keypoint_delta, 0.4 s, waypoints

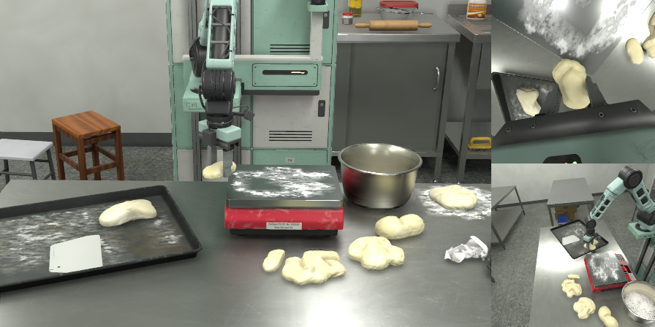R -67 681 1599, 0 100 0, 69 0 -73, 44. Camera 1661, 0 38 92, 100 0 0

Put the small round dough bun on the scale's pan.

R586504551503500497498500505
